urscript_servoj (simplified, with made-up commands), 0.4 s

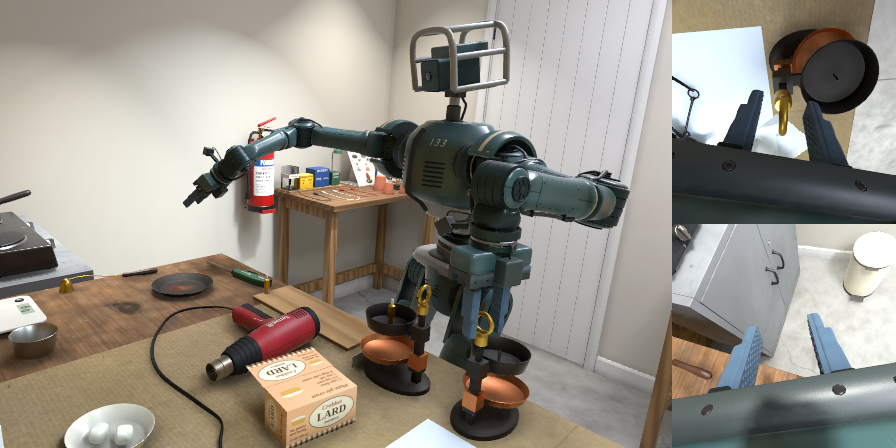R joints 99 46 -109 81 -131 76 93, 635 -411 1071, 49 -56 -67, -75 -66 1, 45. L joints 83 76 -72 70 -96 101 -98, 434 577 1079, -1 0 -100, -100 4 1, 40. Torso joints 467. Base. Camera 947 1052 1394, -46 -85 -25, -88 47 5
right: servoj([1.7206, 0.8039, -1.9095, 1.4178, -2.2932, 1.3312, 1.6291])
right: rq_move(151)
left: servoj([1.4493, 1.3226, -1.2573, 1.2290, -1.6690, 1.7548, -1.7134])
left: rq_move(163)
set_torso([0.467])
set_base([0.000, 0.000, 0.0000])

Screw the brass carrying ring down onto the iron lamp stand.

right: rq_move(150)
left: servoj([1.4262, 1.3261, -1.2284, 1.2356, -1.6736, 1.7530, -1.0556])
set_base([0.000, 0.000, 0.0003])
